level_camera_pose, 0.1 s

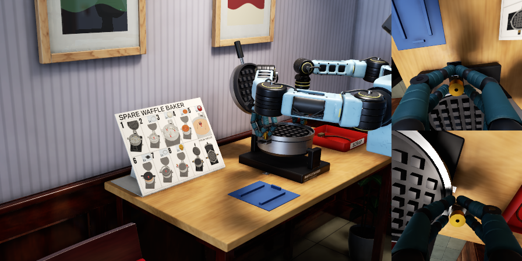R 437 490 1863, 0 100 0, 45 0 89, 0, tips 18 -9 133, 19 7 131, -19 21 131, -19 -22 131. L 256 489 1666, 1 100 0, -59 1 81, 0, tips 19 4 131, 19 -9 131, -19 -20 131, -19 19 131. Base. Camera 664, 0 28 96, 100 -1 0
R609623716500600500545500589000t500500500i500500500m500500500r500500500 L564622667501600500441501581000t500500500i500500500m500500500r500500500 B500500500

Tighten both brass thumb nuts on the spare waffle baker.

R611623718500600500588500547000t500515493i500486493m500482494r500516495 L563622669500600500499500600000t500498499i500503499m500505499r500496499
